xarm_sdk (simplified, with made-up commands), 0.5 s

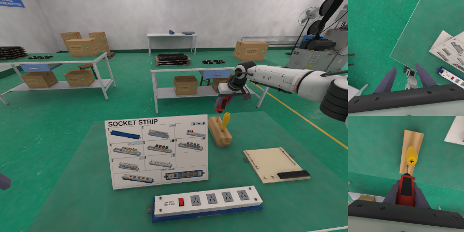R 694 -432 989, 42 -5 -91, 11 99 0, 42. L 350 340 1108, 0 0 -100, 51 -86 0, 67. Base. Camera 154 -21 1391, 77 -19 -61, -24 -97 0
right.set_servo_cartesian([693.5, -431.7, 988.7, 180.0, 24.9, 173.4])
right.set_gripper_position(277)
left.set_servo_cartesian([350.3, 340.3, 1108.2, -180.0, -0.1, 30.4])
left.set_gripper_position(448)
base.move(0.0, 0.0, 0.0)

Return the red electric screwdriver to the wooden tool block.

right.set_servo_cartesian([693.3, -432.2, 951.8, 179.9, 24.9, 173.4])
right.set_gripper_position(211)
left.set_servo_cartesian([350.0, 340.4, 1108.3, -180.0, -0.1, 30.4])
